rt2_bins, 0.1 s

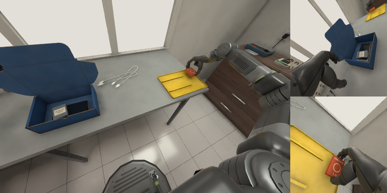R 551 -596 53, 0 0 -100, 100 3 0, 67, tips 15 5 124, 24 86 125, 6 87 125, -9 40 61, -21 40 55. L 504 362 165, 19 -18 -97, -70 67 -26, 65, tips 15 -7 124, 24 -87 125, 7 -87 125, -10 -41 67, -21 -39 60. Base. Head -24 40. Camera 184 -35 447, 53 -31 -79, -40 -91 9

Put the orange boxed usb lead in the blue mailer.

0 128 128 130 128 128 128 117 128 128 128 128 128 128 128 128 128 128 128 128 128 128 128 128 128 128 128 128 128 81 128 128 128 128 128 128 128 128 128 128 128 128 128 128 128 128 128 128 128 128
